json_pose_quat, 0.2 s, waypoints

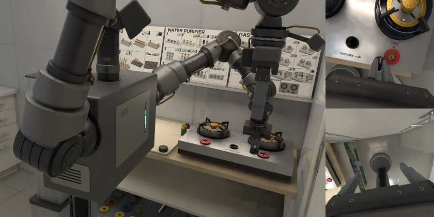R 450 -76 479, 0 0 -100, 0 -100 0, 110. L 478 521 132, 3 31 -95, 100 -9 0, 11. Base. Camera 439 -655 631, -31 90 -30, 94 34 5
{"right": {"position": [0.450, -0.076, 0.479], "rotation": [0.000, 1.000, 0.000, 0.000], "gripper": 0.110}, "left": {"position": [0.478, 0.521, 0.132], "rotation": [0.105, -0.731, -0.665, -0.116], "gripper": 0.011}, "base": [0.000, 0.000, 0.000]}

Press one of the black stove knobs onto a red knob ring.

{"right": {"position": [0.451, -0.077, 0.479]}, "left": {"position": [0.509, 0.538, 0.147], "rotation": [0.106, -0.728, -0.667, -0.115], "gripper": 0.000}, "base": [0.001, 0.000, 0.001]}
